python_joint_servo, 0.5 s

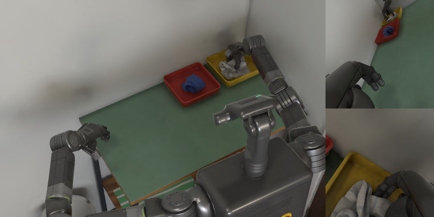R joints 68 26 -24 37 35 -59 -3, 715 -401 21, 1 0 -100, 100 -8 1, 31, tips 15 23 124, 24 69 125, 6 69 125, -10 41 66, -22 39 60. L joints 73 74 -67 101 114 -52 -41, 487 298 131, 12 -17 -98, -54 82 -21, 44, tips 15 -17 124, 24 -76 125, 6 -76 125, -10 -40 66, -21 -39 60. Torso joints 242. Base. Camera -581 574 1588, 58 -29 -76, -45 -89 -1
right.servo_j([1.181, 0.452, -0.412, 0.650, 0.612, -1.034, -0.058])
right.gripper.move(0.031)
right.move_thumb(0.015, 0.023, 0.124)
right.move_index(0.024, 0.069, 0.125)
right.move_middle(0.006, 0.069, 0.125)
right.move_ring(-0.010, 0.041, 0.066)
right.move_little(-0.022, 0.039, 0.060)
left.servo_j([1.283, 1.299, -1.170, 1.761, 1.991, -0.915, -0.714])
left.gripper.move(0.044)
left.move_thumb(0.015, -0.017, 0.124)
left.move_index(0.024, -0.076, 0.125)
left.move_middle(0.006, -0.076, 0.125)
left.move_ring(-0.010, -0.040, 0.066)
left.move_little(-0.021, -0.039, 0.060)
torso.move(0.242)
base.move(0.000, 0.000, 0.000)

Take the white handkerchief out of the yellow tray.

right.servo_j([1.164, 0.460, -0.409, 0.680, 0.612, -1.042, -0.047])
right.gripper.move(0.015)
right.move_thumb(0.015, 0.030, 0.124)
right.move_index(0.024, 0.059, 0.125)
right.move_middle(0.006, 0.059, 0.125)
right.move_ring(-0.010, 0.041, 0.065)
left.servo_j([1.283, 1.298, -1.170, 1.760, 1.990, -0.916, -0.713])
left.move_middle(0.006, -0.077, 0.125)
